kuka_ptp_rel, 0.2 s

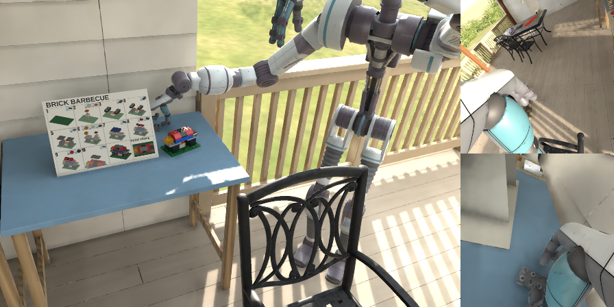R joints -5 39 38 82 32 -54 24, 416 -864 794, 12 5 -99, 60 -80 3, 29, tips 24 24 133, 25 93 135, 9 54 92. L joints 126 15 -82 87 -102 94 -109, 684 -128 1478, 0 0 -100, -100 0 0, 119, tips 21 14 152, 30 -130 154, 6 -130 154. Torso joints 552. Base. Camera 1707 310 1803, -72 -41 -56, -53 84 7

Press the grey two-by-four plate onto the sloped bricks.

R: PTP_REL {A1 0.34, A2 -0.27, A3 -0.47, A4 -0.98, A5 -0.16, A6 0.93, A7 -0.29}
R: GRIP(28.9)
L: PTP_REL {A1 -0.02, A2 -0.06, A3 -0.02, A4 -0.09, A5 -0.01, A6 -0.02, A7 -0.04}
